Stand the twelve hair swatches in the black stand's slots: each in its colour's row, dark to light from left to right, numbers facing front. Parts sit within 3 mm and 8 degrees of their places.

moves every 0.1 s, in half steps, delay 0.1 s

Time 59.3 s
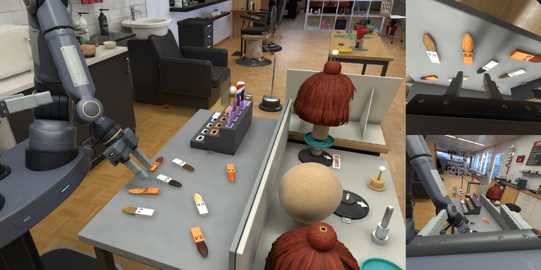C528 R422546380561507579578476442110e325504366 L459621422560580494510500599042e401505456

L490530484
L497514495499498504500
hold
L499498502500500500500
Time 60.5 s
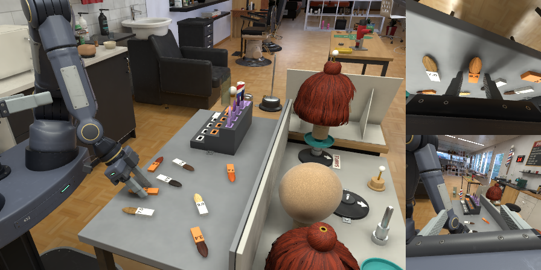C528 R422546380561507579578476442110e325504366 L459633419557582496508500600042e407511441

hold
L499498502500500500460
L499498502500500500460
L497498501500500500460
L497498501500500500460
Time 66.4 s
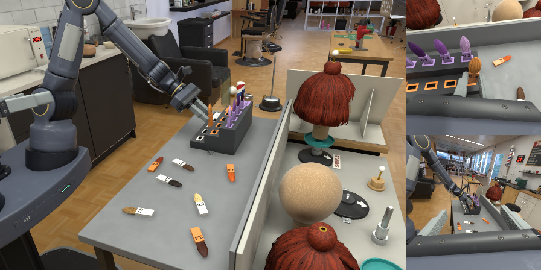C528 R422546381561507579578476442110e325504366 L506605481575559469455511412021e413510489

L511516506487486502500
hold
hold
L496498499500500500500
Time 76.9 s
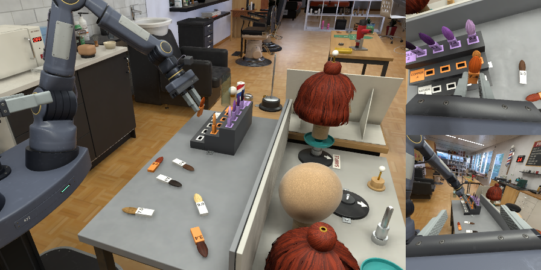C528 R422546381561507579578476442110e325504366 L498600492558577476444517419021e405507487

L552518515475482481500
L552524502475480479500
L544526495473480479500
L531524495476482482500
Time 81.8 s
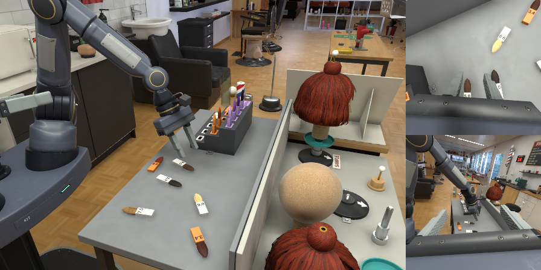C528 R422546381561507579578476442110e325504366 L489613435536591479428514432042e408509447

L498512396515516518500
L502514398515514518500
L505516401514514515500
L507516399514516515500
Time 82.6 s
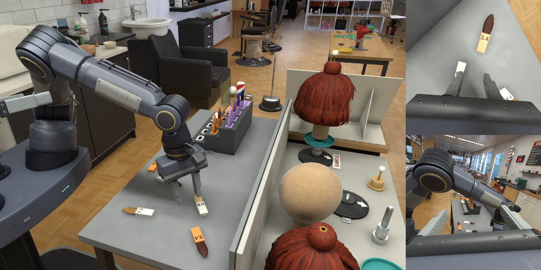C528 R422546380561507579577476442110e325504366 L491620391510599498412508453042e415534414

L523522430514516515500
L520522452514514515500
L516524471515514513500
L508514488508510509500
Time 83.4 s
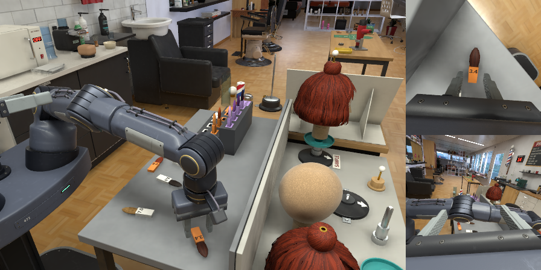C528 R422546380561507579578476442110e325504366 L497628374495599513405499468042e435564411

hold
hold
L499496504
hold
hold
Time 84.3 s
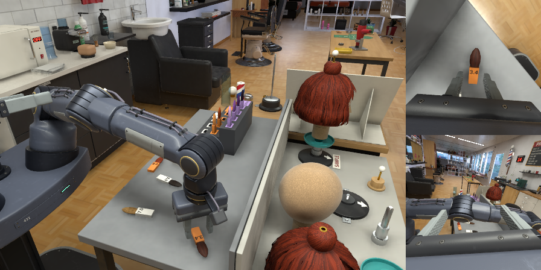C528 R422546380561507579578476442110e325504366 L497630375495599513405500468042e435564411

L499520504
hold
hold
hold
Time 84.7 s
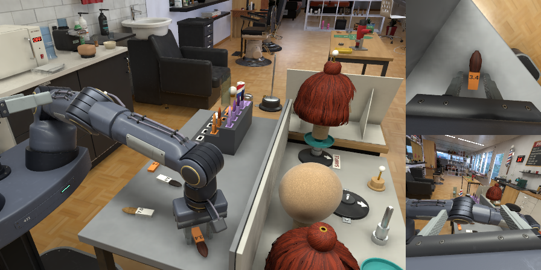C528 R422546380561507579578476442110e325504366 L497634375495599513405500468042e435566410

L499498502500500500460
L499500502500500500460
L499500502500500500460
hold
L497498501501500498473
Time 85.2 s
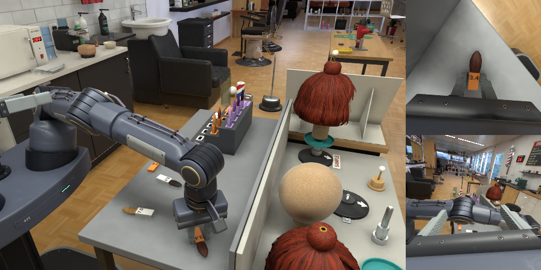C528 R422546380561507579578476442110e325504366 L497634375495599513405500468022e435566410

hold
hold
L499498504
hold
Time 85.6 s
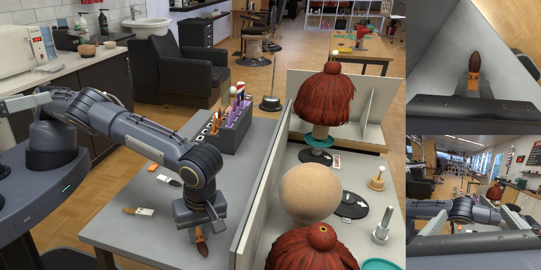C528 R422546380561507579578476442110e325504366 L497634375496599513405500468021e434566410

hold
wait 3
L496480507493496496500
L493460515485492489500
L488444530482490484500
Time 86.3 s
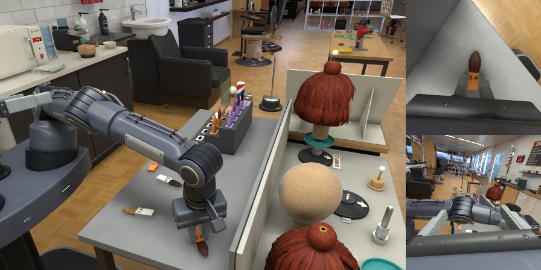C528 R422546380561507579578476442110e325504366 L497633375497599512405501467021e433563409

L485442548483490482500e432394510
L487440567483488482500e434398523
L488440584481488481500
L491446594482488484500
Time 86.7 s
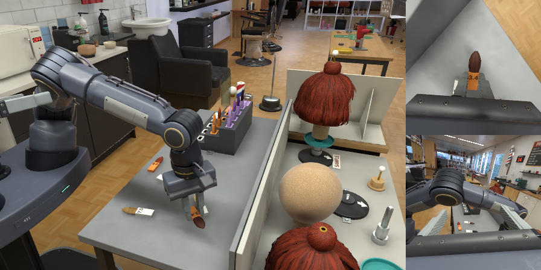C528 R422546380561507579578476442110e325504366 L495621384509600498409508459021e419540412

L493452599482488484500
L496458597483488482500
L499458601483490482500
L502462599482490484500
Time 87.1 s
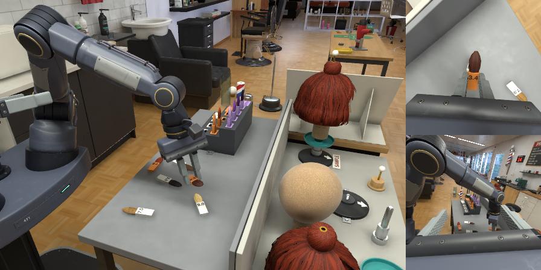C528 R422546380561507579578476442110e325504366 L493611404523596486414513450021e410521426

L505464602482488484500
L505466602483488482500
L507466603483488482500
L507472601482490484500
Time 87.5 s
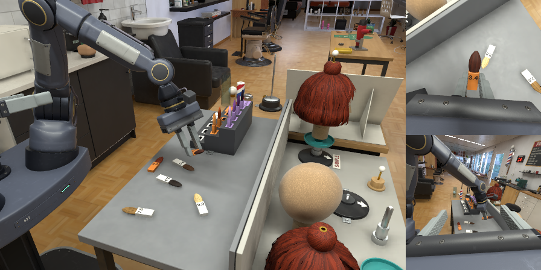C528 R422546380561507579578476442110e325504366 L494603425537590476421517442021e406509446

L509474602482490484500
L511474602483488482500
L513476603483488482500
L515478604481488481500
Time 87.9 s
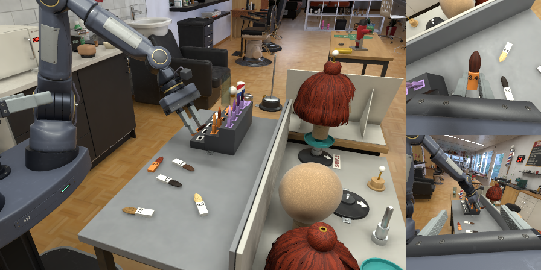C528 R422546381561507579578476442110e325504366 L497597447550580468428518433021e404504470

L516480602481488481500
L519482605481488481500
L519484603483490482500
L523488604483490482500
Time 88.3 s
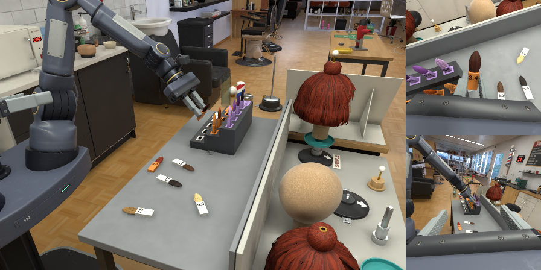C528 R422546381561507579578476442110e325504366 L500593469563568462437517425021e401505488

L524490602483490482500e540512498
L527496605481488481500
L529498600481488481500
L532506603481488481500
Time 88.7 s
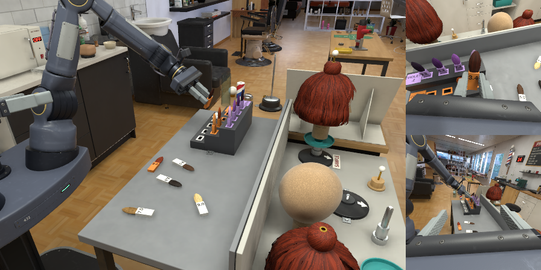C528 R422546381561507579578476442110e325504366 L506592490574554459445514418021e409508489

L538512598481488481500
L542524591483488482500
L545534582481488481500
L544544558481488481500
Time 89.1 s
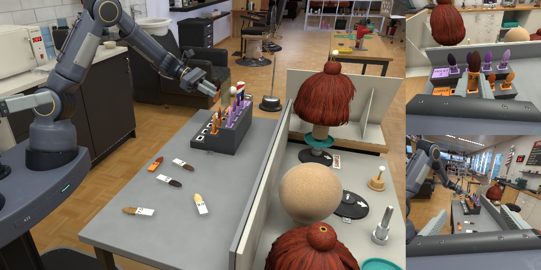C528 R422546381561507579578476442110e325504366 L514595512583538460453509412021e427519493

L541550536481488481500
L531546514483488482500
L520536502483488482500e537552514
L509520497489492488500
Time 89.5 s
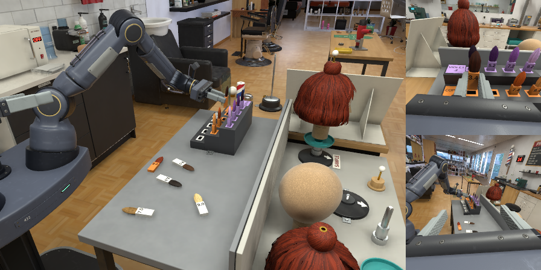C528 R422546381561507579578476442110e325504366 L523605521591520463462502408021e440534500

hold
L497498497
hold
hold
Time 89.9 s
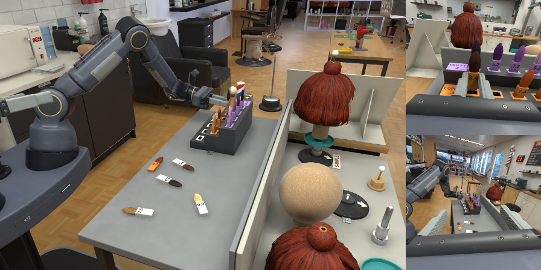C528 R422546381561507579578476442110e325504366 L524608520593514465465500406021e443538501

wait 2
L497496497
hold
L497498497
hold
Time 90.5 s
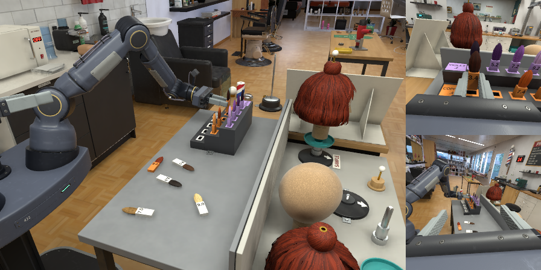C528 R422546381561507579578476442110e325504366 L524607520593514465465500406021e442537501

hold
L498504499499500502500
L497512501501500503500
L497520501
L498524499
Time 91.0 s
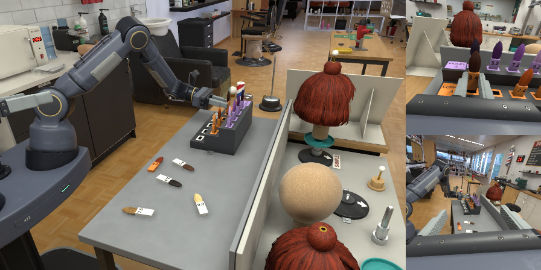C528 R422546381561507579578476442110e325504366 L524609520593515465465500406021e443538501

L498522499
L496520499
L496510499
hold
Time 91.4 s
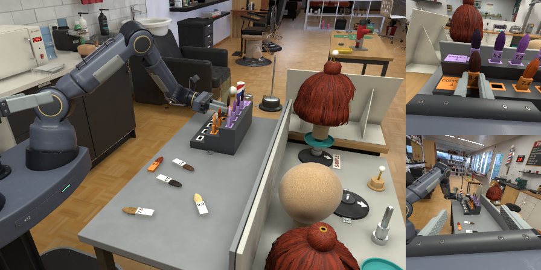C528 R422546381561507579578476442110e325504366 L524614520593515465465500406021e445541502

hold
hold
L498498499499502502521
hold
L496498499500500500500
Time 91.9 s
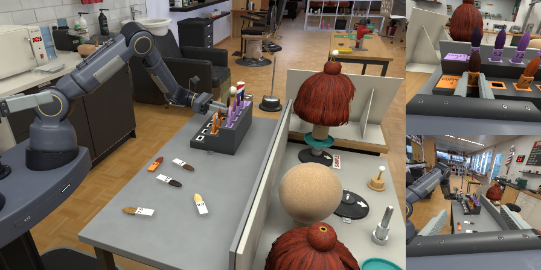C528 R422546381561507579578476442110e325504366 L524615520592515465464500407021e445542502

hold
hold
hold
hold
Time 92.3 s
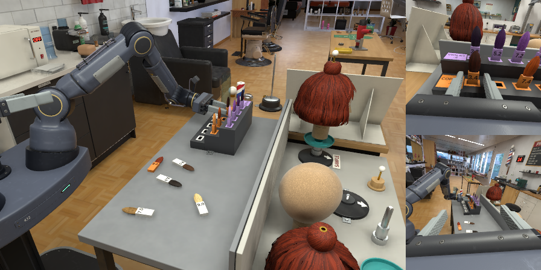C528 R422546381561507579578476442110e325504366 L524615520592515465464500407042e445542502

hold
L489494503502504501500
L471490505508512502500
L451486501513520506500
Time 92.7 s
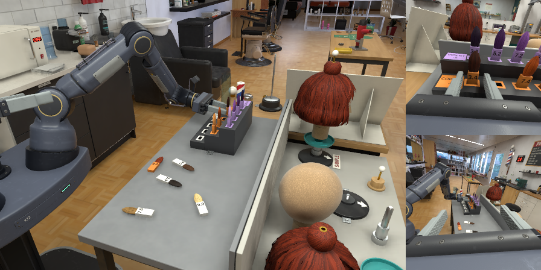C528 R422546381561507579578476442110e325504366 L523614520592516464463500407042e445542502

L435486485517528507500
L429490467518534508500e487474489
L427494451518536508500e487474481
L432498442518534510500
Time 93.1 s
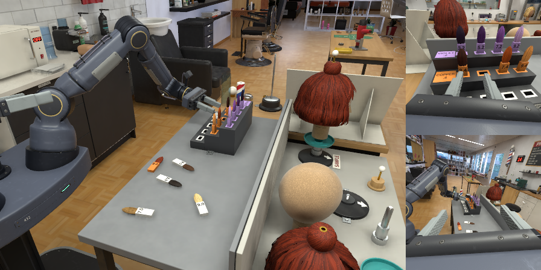C528 R422546381561507579578476442110e325504366 L511612518583525450447508416042e441537502

L434500437518534510500
L437502434518536508500
L440504432518536508500
L442506431518536510500e486470466
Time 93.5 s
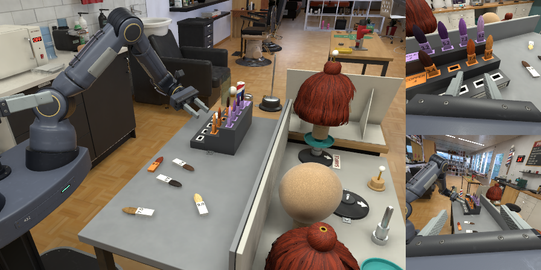C528 R422546381561507579578476442110e325504366 L498613505566538436427514433042e438530498

L444506432518534510500e484470463
L446508432520534509500e482470465
L446506432518534508500e478470465
L445508430518534508500e478470465
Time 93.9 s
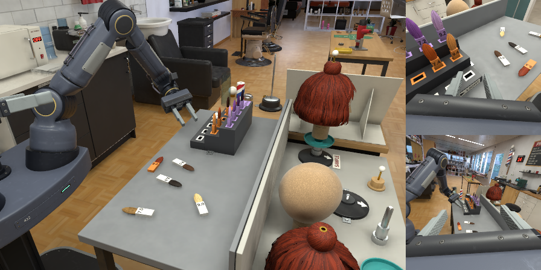C528 R422546381561507579578476442110e325504366 L486614491546551428412516456042e434524491

L446510428520534511500e476472465
L449510429520534511500e476474463
L449512431518534508500e478480464
L451514432518534508500
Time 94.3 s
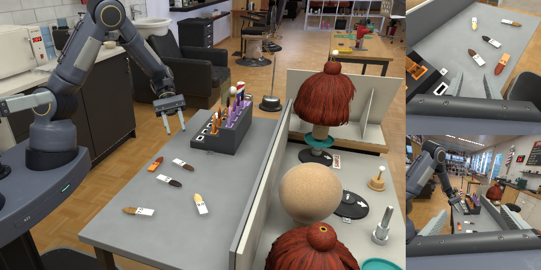C528 R422546381561507579578476442110e325504365 L475617475523564427403514481042e429517483

L449516429518534510500
L453518432518534510500
L455522437518534510500
L464526448518534508500
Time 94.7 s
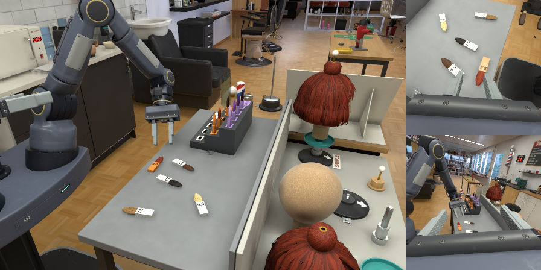C528 R422546381561507579578476442110e325504366 L465620461501574433401508507042e425514475

L476530465518532508500
L485524481513524506500
L494512492
L498502499502502501500
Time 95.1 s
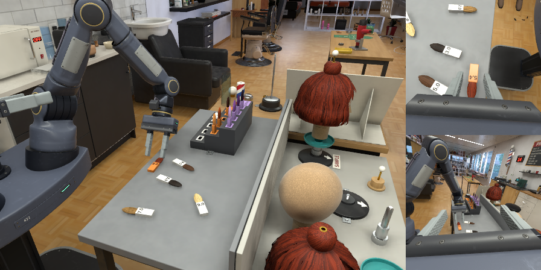C528 R422546381561507579578476442110e325504366 L460626452483582445405500530042e427516466

hold
hold
L497516497
L497532497e525520487
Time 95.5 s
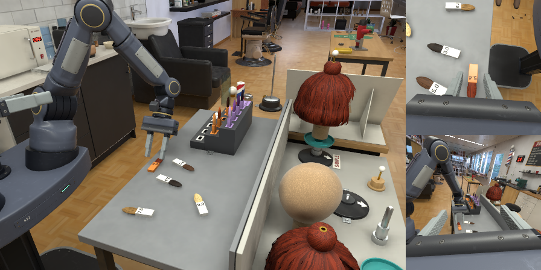C528 R422546381561507579578476442110e325504366 L460627452482582446405500531042e427516465

L497532497
L498520499
hold
hold
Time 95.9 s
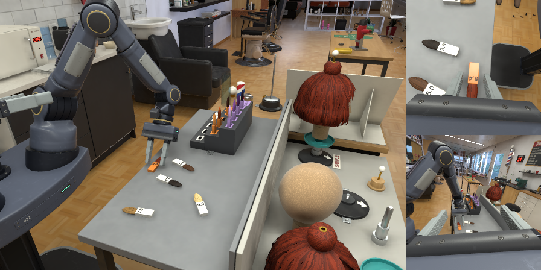C528 R422546381561507579578476442110e325504366 L459633452482582445405500531042e432519463

hold
L498500499500500500460
L498500499500500500460
L500500500500500500460
L499498502500500500464
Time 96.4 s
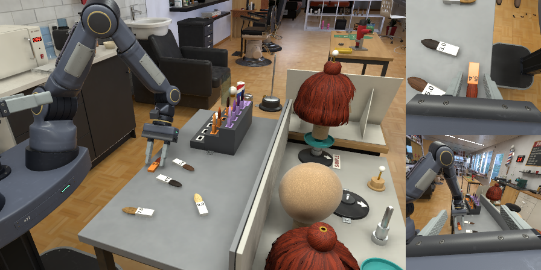C528 R422546381561507579578476442110e325504366 L459633451482582445405500531036e432519463

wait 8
L497500501
hold
hold
hold
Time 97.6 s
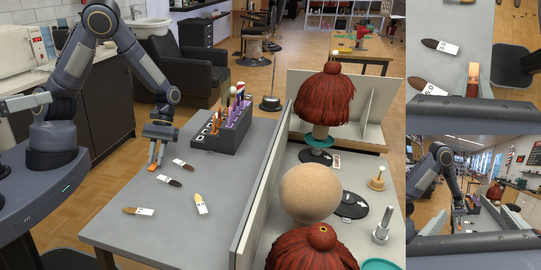C528 R422546381561507579578476442110e325504366 L459633452482582445405500531021e432519463

L499480502502506492500
L503460503507512485500
L507446511511518478500
L512442516513522473500
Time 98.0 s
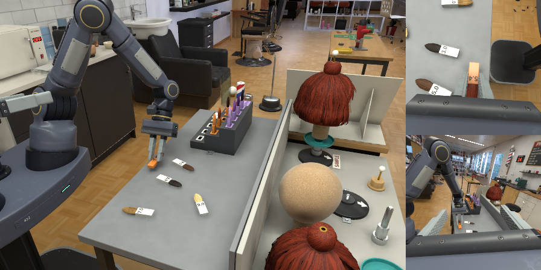C528 R422546381561507579578476442110e325504366 L460628452485585449407505536021e428516464

L517444524514524471500
L523450533514524471500
L528454536514522471500
L531456540514522471500
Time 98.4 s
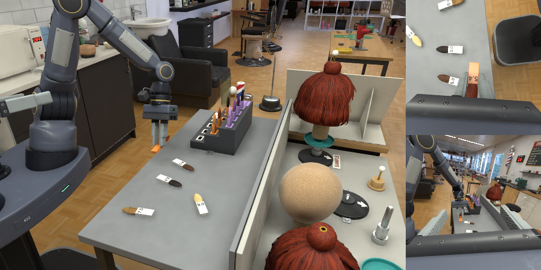C528 R422546381561507579578476442110e325504366 L464617458496591460417520553021e414508469

L531460541514524471500e464486522
L533464542513524473500e470490522
L535466543516522471500e472492527
L536468543514522471500e473494531
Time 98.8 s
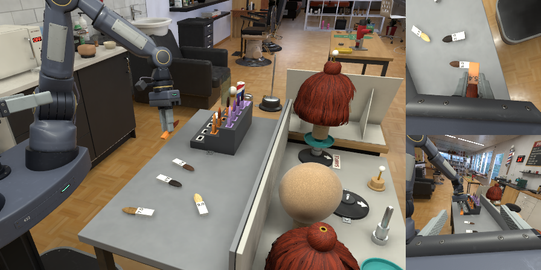C528 R422546381561507579578476442110e325504366 L471608467509594468433530568021e406505474

L536468545514522471500
L536472545514522471500
L538472544514524471500
L538474546514522471500
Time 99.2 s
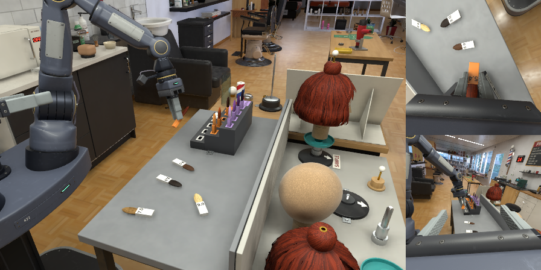C528 R422546381561507579578476442110e325504366 L480602476525593475453535581021e400504481

L538476546514522471500
L540478546514522471500
L542480547516522471500
L542482545516522471500
